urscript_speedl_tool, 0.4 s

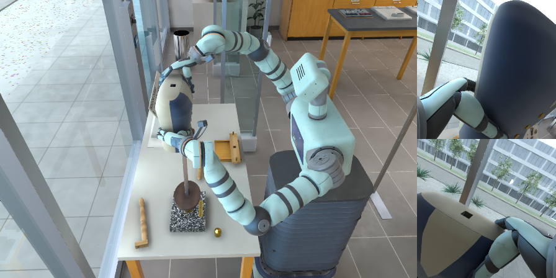R -115 529 904, -18 93 -33, -98 -16 9, 81, tips 11 -16 100, 17 93 102, 3 90 105. L -117 638 811, 2 34 94, 100 0 -2, 81, tips 11 8 104, 17 -92 102, 2 -90 105. Base. Camera 1142, -1 64 77, 100 1 0

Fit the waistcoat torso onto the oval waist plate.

speedl(in_tool([-0.004, -0.040, 0.020, 0.04, -0.02, -0.01]), a=5) # right
rq_move(0) # right
set_thumb([0.000, 0.000, 0.000]) # right
set_index([0.000, 0.000, 0.000]) # right
set_middle([0.000, 0.000, 0.000]) # right
speedl(in_tool([-0.028, 0.040, 0.007, 0.00, 0.02, -0.03]), a=5) # left
rq_move(29) # left
set_thumb([0.000, 0.000, 0.000]) # left
set_index([0.000, 0.000, 0.000]) # left
set_middle([0.000, 0.000, 0.000]) # left
set_base([0.000, 0.000, 0.000])
